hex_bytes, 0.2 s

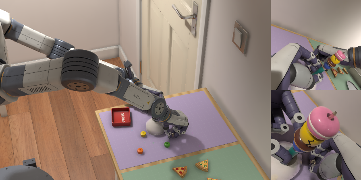R 127 1157 1158, -1 100 0, 87 1 49, 6, tips 15 33 125, 24 54 126, 6 53 125, -10 43 56, -22 42 51. L 65 1098 1204, 10 21 -97, -99 1 -10, 6, tips 15 -35 124, 24 -55 126, 6 -57 125, -10 -43 56, -22 -42 51. Camera 1973, -1 63 77, 100 1 0

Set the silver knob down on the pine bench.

800800800800800800FFF7F778D81E81A84B81880281B815800800800800800800800800800800800800FFF800800800800800800800800800800800800800800800
